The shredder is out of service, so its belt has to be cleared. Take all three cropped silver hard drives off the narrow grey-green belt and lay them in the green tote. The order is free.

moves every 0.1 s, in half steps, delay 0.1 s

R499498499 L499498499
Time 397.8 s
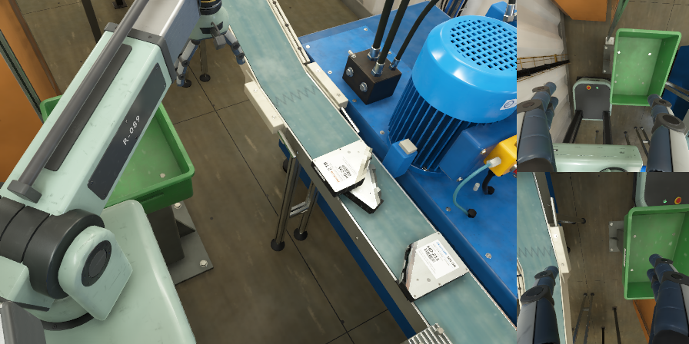C556 R482647419500600500411500454126t500425646i512574647m488574647e474591395 L369615397500600500589500546126t500575645i512426647m488426647e368563374

R509500494500504500500
R524506488499512499500
R544512480496522499500
R561518471494530497500
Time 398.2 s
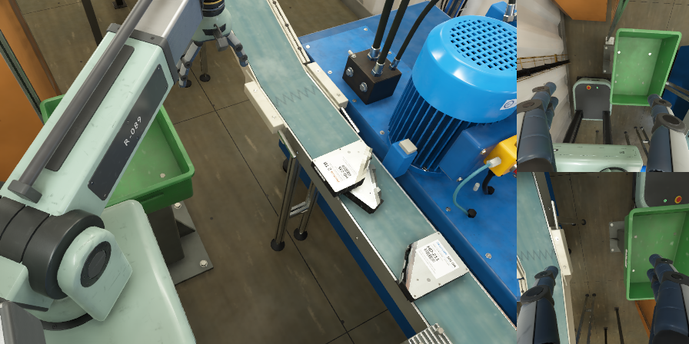C556 R485648417500600499409500459126t500425646i512574647m488574647e476592394 L369615397500600500589500546126t500575645i512426647m488426647e368563374

R574520467493536498500
R580522465493542498500
R580520465492544497500
R577520465492544497500
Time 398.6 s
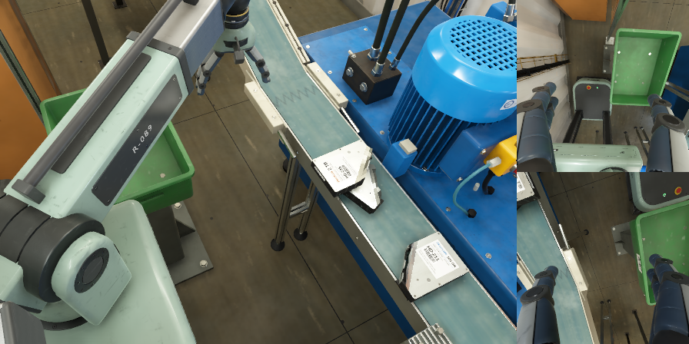C556 R498652411500600495402499481126t500425646i512574647m488574647e487595392 L369615397500600500589500546126t500575645i512426647m488426647e368563374

R574520465492544497500
R573520466492544500500
R571520467492544500500
R571520467492544500500
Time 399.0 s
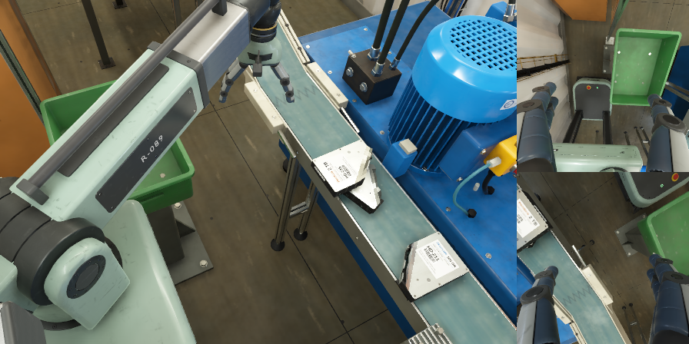C556 R511656406499599490400499507126t500425646i512574647m488574647e499598391 L369615397500600500589500546126t500575645i512426647m488426647e368563374

R570520469492544500500
R570518469492544500500
R570518469493546501500
R571518467491546503500
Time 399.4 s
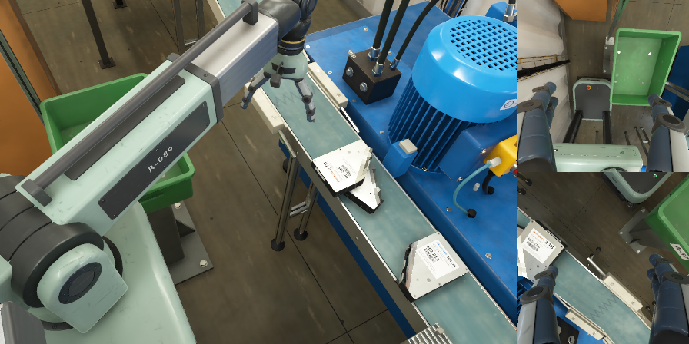C556 R523660400495599486405500533126t500425646i512574647m488574647e511601389 L369615397500600500589500546126t500575645i512426647m488426647e368563374

R571520467491544503500
R571520467491544503500
R573520466493544504500
R576520466493544504500
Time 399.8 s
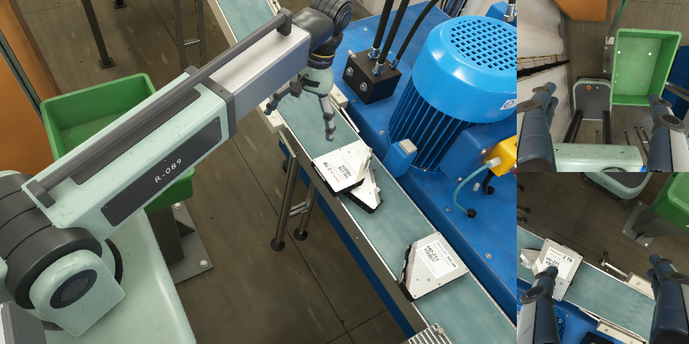C556 R535663395489598484417500556126t500425646i512574647m488574647e525605387 L369615397500600500589500546126t500575645i512426647m488426647e368563374

R577520465494544506500
R580520465496544504500
R578520463496542504500
R576520463496540504500
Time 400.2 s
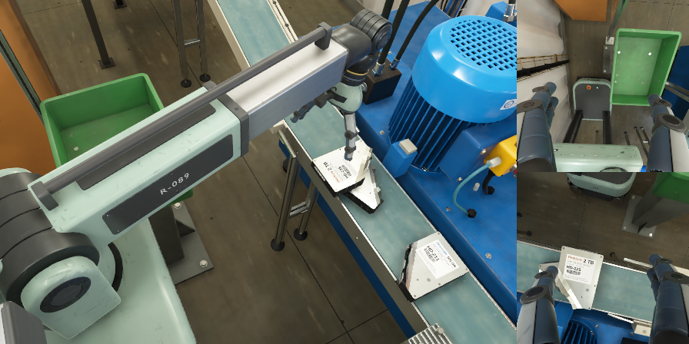C556 R549667389481597484435499576126t500425646i512574647m488574647e541608382 L369615397500600500589500546126t500575645i512426647m488426647e368563374

R566518467496534504500
R554514473497526503500
R536508482499516501500
hold
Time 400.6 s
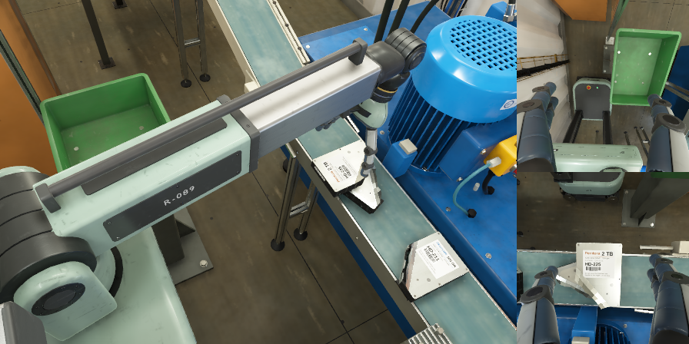C556 R559670384476596486448500586126t500425646i512574647m488574647e553611378 L369615397500600500589500546126t500575645i512426647m488426647e368563374

R506500497
hold
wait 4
R497494500
hold
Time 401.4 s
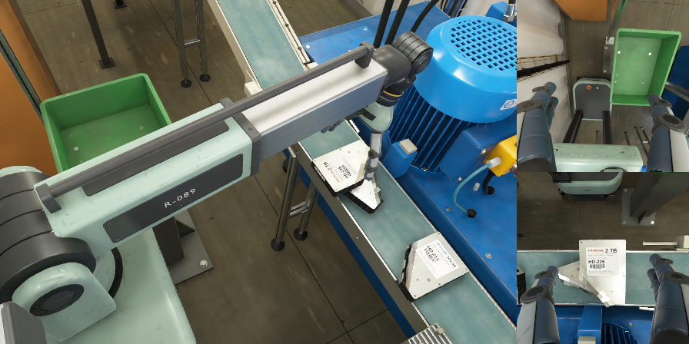C556 R560671384476596486449500586126t500425646i512574647m488574647e553611378 L369615397500600500589500546126t500575645i512426647m488426647e368563374

hold
R497496500
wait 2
R501512501499504501500t500503500i500498500m500498500
R507530504499506501500t500509503i500493502m500493502
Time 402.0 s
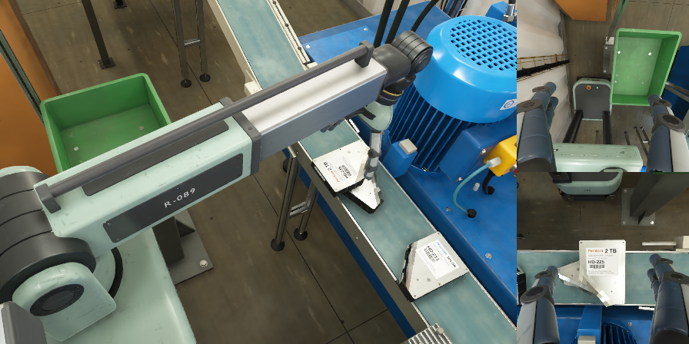C556 R560671384476596486449500586126t500426646i512573647m488573647e553612378 L369615397500600500589500546126t500575645i512426647m488426647e368563374

R513550504t500503500i500497500m500497500
R514558506499506499500t500510503i500492502m500492502
R511558506t500498499i500502499m500502499
R507554504t500507501i500494501m500494501
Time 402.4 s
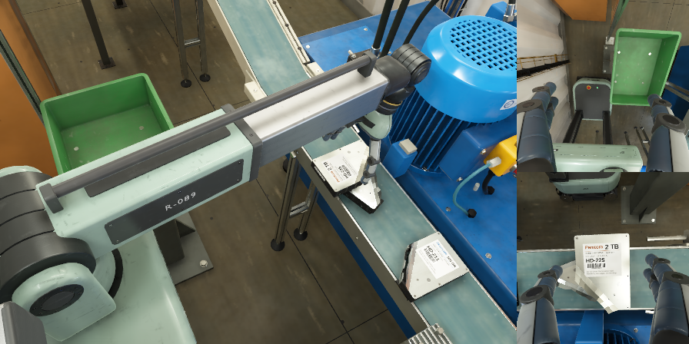C556 R562680385475596486453501588116t500434648i512567648m488567648e556620379 L369615397500600500589500546126t500575645i512426647m488426647e368563374

R504546504t500498498i500500499m500500499
R501540501t500506501i500495501m500495501
R500532500t500499498i500500498m500500498
R499526499t500509499i500492499m500492499
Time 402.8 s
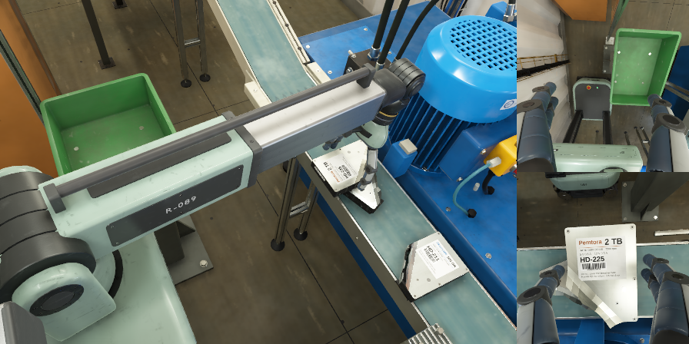C556 R563688385476596486453501588111t500436647i512564648m488564648e557626380 L369615397500600500589500546126t500575645i512426647m488426647e368563374

R497514500t500508498i500492498m500492498
Rt500509499i500490499m500490499
R499500501t500502500i500498500m500498500
Rt500514502i500489502m500489502
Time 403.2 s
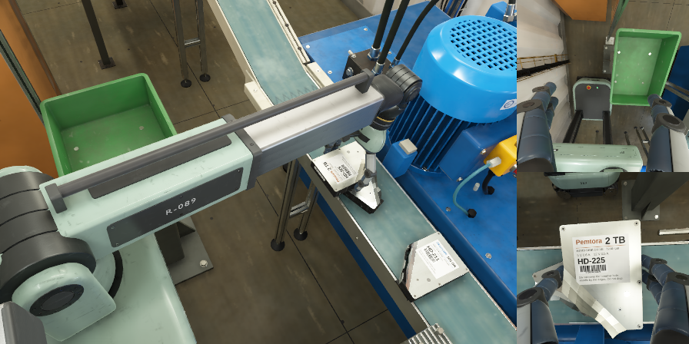C556 R563690386476596486453501588098t500441645i512557646m488557646e557628380 L369615397500600500589500546126t500575645i512426647m488426647e368563374

Rt500529501i500479502m500478502
Rt500534499i500474501m500474501
Rt500535498i500471499m500470499
Rt500537495i500471498
R499490499
R499474499t500537496
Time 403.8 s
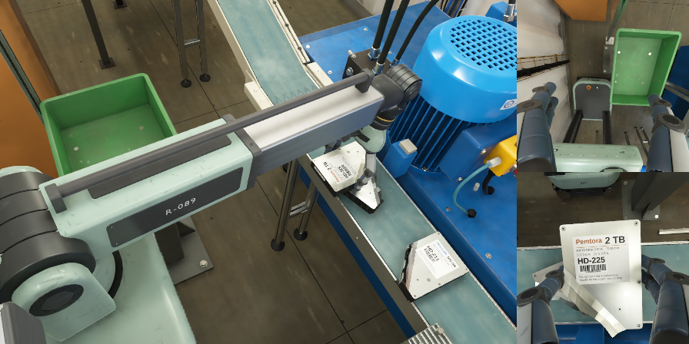C556 R563690386476596486453501588095t500444646i512555647m488556647e557628380 L369615397500600500589500546126t500575645i512426647m488426647e368563374

R493450501
R483424503
R456414506
R422422509
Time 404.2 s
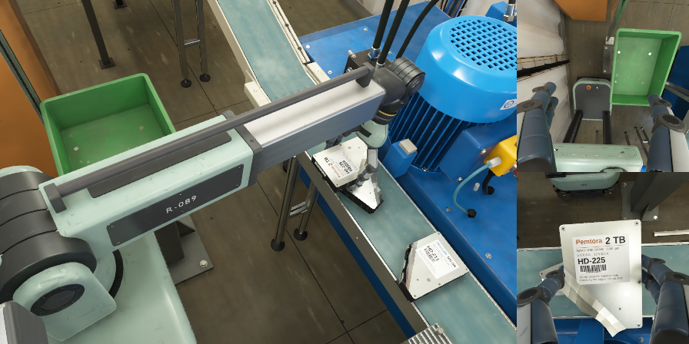C556 R561682386476596486453501588095t500444646i512556647m488556647e554620380 L369615397500600500589500546126t500575645i512426647m488426647e368563374

R391442514
R371462516
R364480517
R361492517501500501500
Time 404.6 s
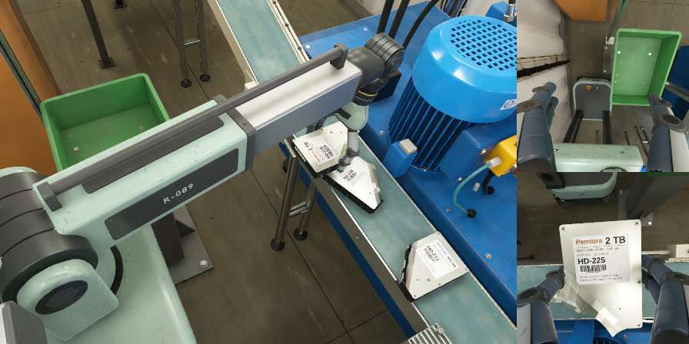C556 R543673388476596486453501588095t500444646i512556647m488556647e536614380 L369615397500600500589500546126t500575645i512426647m488426647e368563374

R361498517
R360500516
R360500516
R360500516
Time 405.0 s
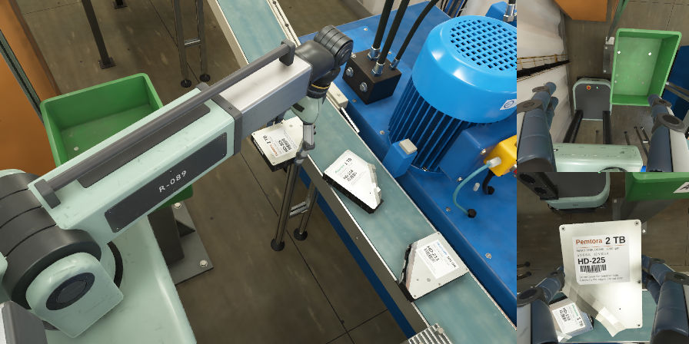C556 R520674391476596487453500588095t500444646i512556647m488556647e515614381 L369615397500600500589500546126t500575645i512426647m488426647e368563374

R360502516
R360502516
R361502515
R360500513
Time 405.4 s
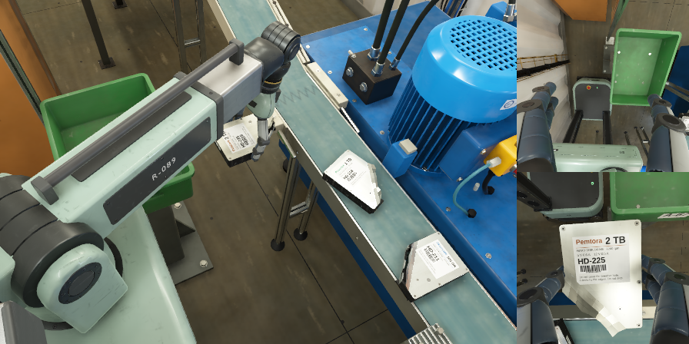C556 R496675394476596487453500588095t500444646i512556647m488556647e494615381 L369615397500600500589500546126t500575645i512426647m488426647e368563374

R360500513
R361500512501502501500
R360500510
R360500510
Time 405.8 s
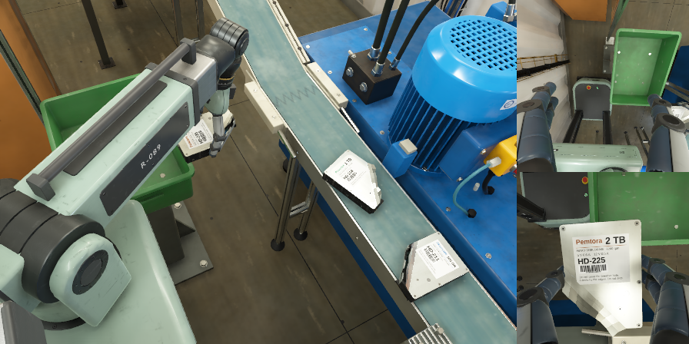C556 R473676396476596487453500588095t500444646i512556647m488556647e475616381 L369615397500600500589500546126t500575645i512426647m488426647e368563374

R361502509
R361504509
R360508507
R360512507
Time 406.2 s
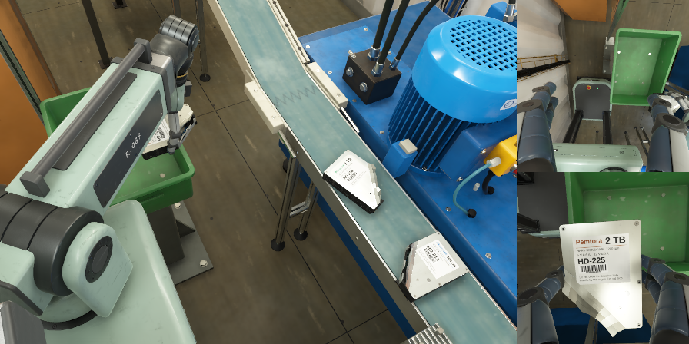C556 R449677398476596487454500589095t500444646i512556647m488556647e456617381 L369615397500600500589500546126t500575645i512426647m488426647e368563374

R361516506
R363520505
R368526505
R378530504
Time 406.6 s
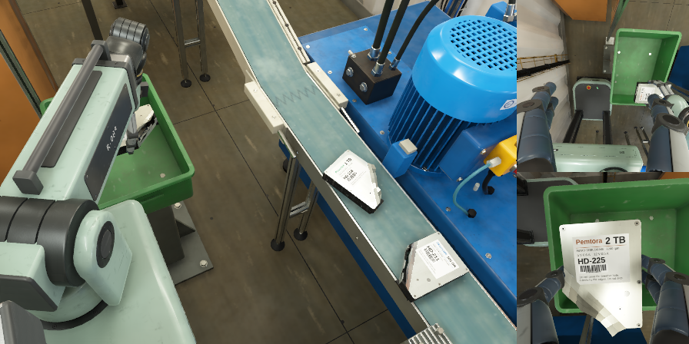C556 R426681399476596487454500589095t500444646i512556647m488556647e439620382 L369615397500600500589500546126t500575645i512426647m488426647e368563374

R398530504
R421526504
R446518502
hold
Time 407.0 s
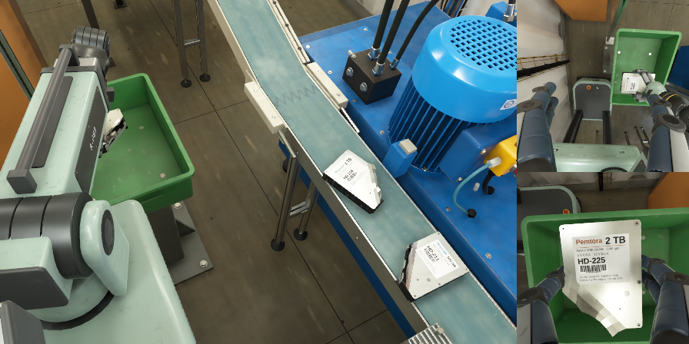C556 R409687399475596487453500589095t500444646i512556647m488556647e427624383 L369615397500600500589500546126t500575645i512426647m488426647e368563374

hold
R497498500
hold
hold
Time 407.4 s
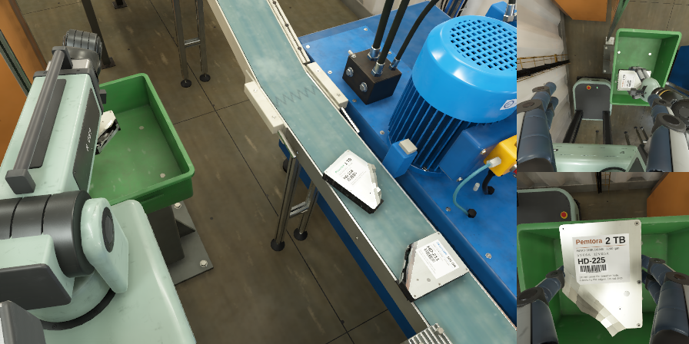C556 R407688400475596487454500589095t500444646i512556647m488556647e426625383 L369615397500600500589500546126t500575645i512426647m488426647e368563374

hold
hold
R501496499
R504496499
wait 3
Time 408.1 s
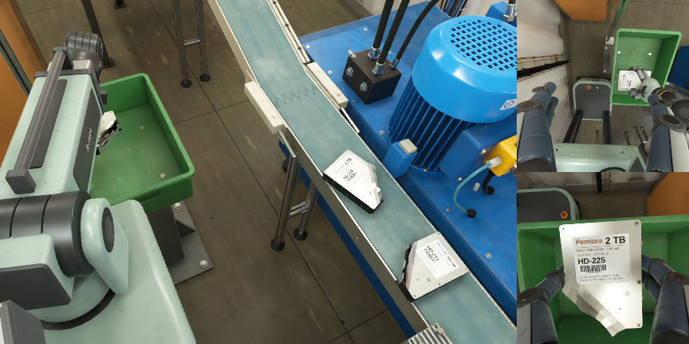C556 R407688400475596487454500589095t500444646i512556647m488556647e427625383 L369615397500600500589500546126t500575645i512426647m488426647e368563374

R499514499501502499500
R496534499
R496560499
R499576499
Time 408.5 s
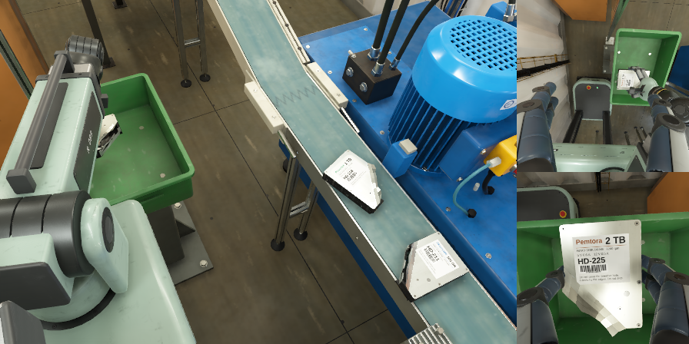C556 R407693399475596488454500589095t500444646i512556647m488556647e426629383 L369615397500600500589500546126t500575645i512426647m488426647e368563374

R500588500
R500592500
R500590500
R500584500
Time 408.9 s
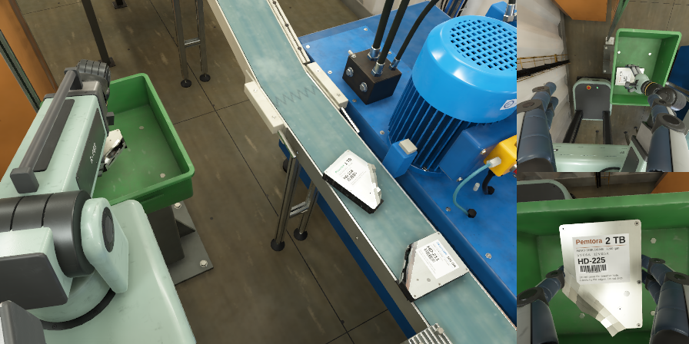C556 R407709399475596488454500589095t500444646i512556647m488556647e426642384 L369615397500600500589500546126t500575645i512426647m488426647e368563374

R501572499
R501558499
R501544499
R499534499
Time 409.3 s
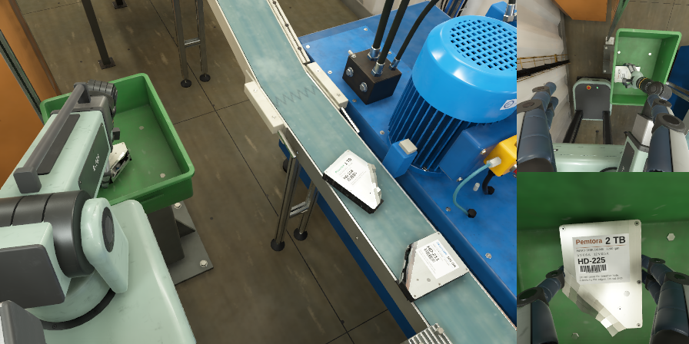C556 R407721399475596488454500589095t500444646i512556647m488556647e426652384 L369615397500600500589500546126t500575645i512426647m488426647e368563374

R500526500
R499522499t500528499i500478500m500478500
Rt500510501i500492501m500492501
Rt500499500i500501500m500501500
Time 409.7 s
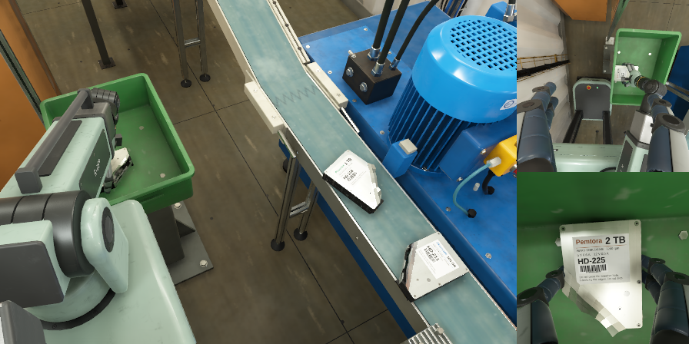C556 R407725399475596488454499589096t500443646i512556647m488556647e426655384 L369615397500600500589500546126t500575645i512426647m488426647e368563374

R500500500499500499500t500497500i500503500m500503500
Rt500495500i500505500m500505500
Rt500493500i500507500m500507500
Rt500495500i500504500m500508500
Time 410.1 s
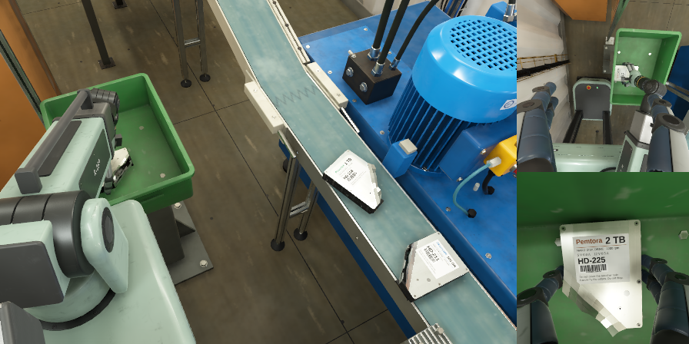C556 R407725399476596488454499589106t500438646i512561647m488561647e426655384 L369615397500600500589500546126t500575645i512426647m488426647e368563374

Rt500498500m500507500
Rt500501500m500505499
R500486500
R499464499m500499500
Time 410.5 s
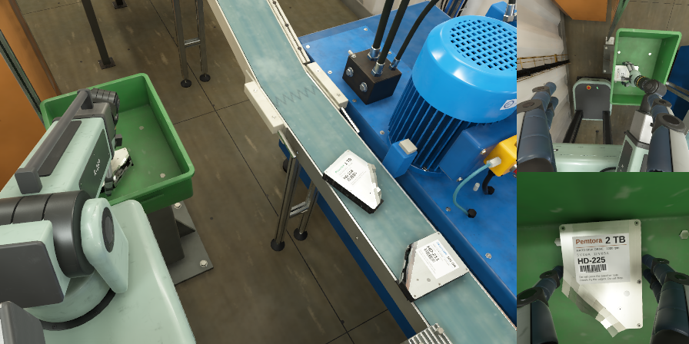C556 R407725399476596488454500589112t500436646i512563647m488568646e426655385 L369615397500600500589500546126t500575645i512426647m488426647e368563374

R500436500m500495500
R499410499
R500390500m500496500
R500374500
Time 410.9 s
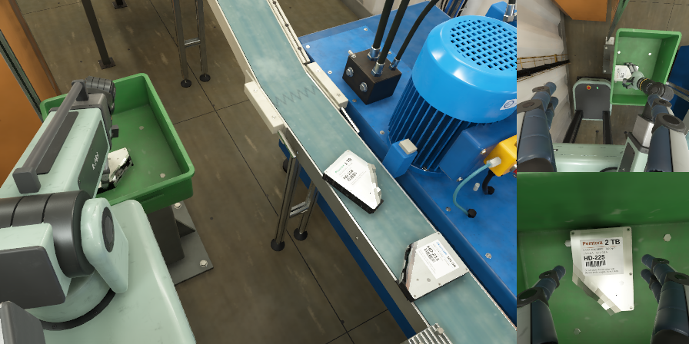C556 R407712399476596488454500589109t500436646i512563647m488563647e426644384 L369615397500600500589500546126t500575645i512426647m488426647e368563374

R503364500
R506358500500502500500
R527368502499506499500
R559386507500514497500
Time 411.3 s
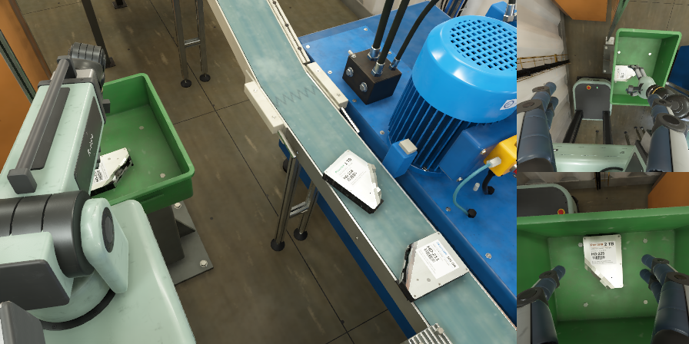C556 R408689400476596488456500590109t500436646i512563647m488563647e427626382 L369615397500600500589500546126t500575645i512426647m488426647e368563374

R593412510501522496500t500489500i500511500m500511500
R617440512503526494500
R631464512502528493500m500509500
R637482509502528493500
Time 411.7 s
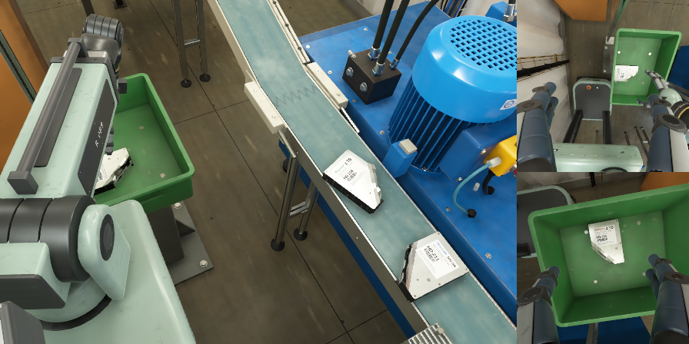C556 R426677402477597493468499595126t500426646i512574647m488574646e440616381 L369615397500600500589500546126t500575645i512426647m488426647e368563374

R640492507500528492500
R640496504500530492500
R641498500500530492500
R642500494500530492500
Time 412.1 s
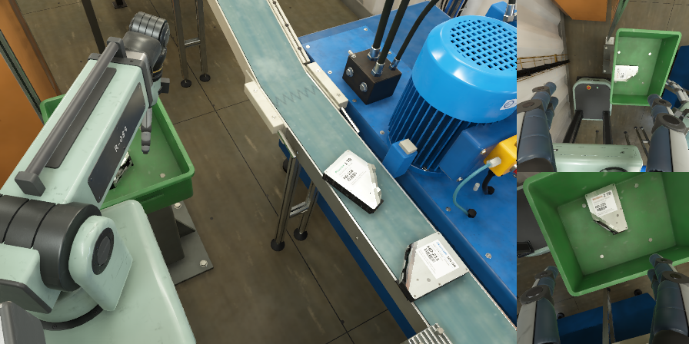C556 R450676403480598497485500599126t500425646i512574647m488574647e457615380 L369615397500600500589500546126t500575645i512426647m488426647e368563374

R640500490500530492500
R639498485500532492500
R639498483500532492500
R638498478500534492500
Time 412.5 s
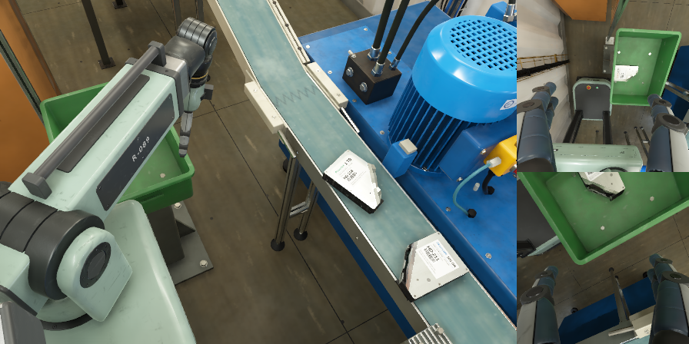C556 R474677401483599500503500600126t500425646i512574647m488574647e474615378 L369615397500600500589500546126t500575645i512426647m488426647e368563374

R638500476499534490500
R639500474499534490500
R639500474499534490500
R638498476497534491500
